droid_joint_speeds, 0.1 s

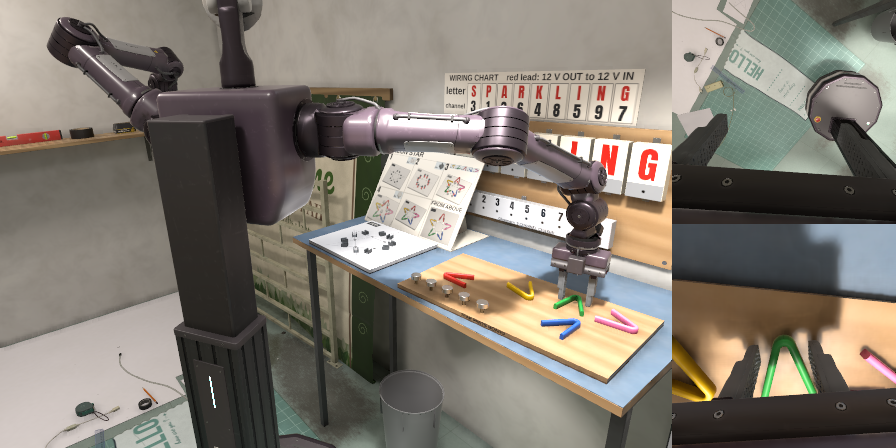R joints 95 88 -126 59 -63 15 -99, 293 -709 28, 0 0 -100, -29 -96 0, 47. L joints 16 135 -18 115 -73 40 107, 327 462 331, 0 0 -100, 0 -100 0, 110. Torso joints 803. Base. Camera -777 -601 571, 86 40 -33, 40 -91 -5

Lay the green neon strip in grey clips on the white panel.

[0.00, -0.01, 0.01, 0.01, 0.00, -0.01, 0.02, 0.75, 0.00, 0.00, 0.00, 0.00, 0.00, 0.00, 0.00, 0.00, 0.000, 0.000, 0.000, 0.00]
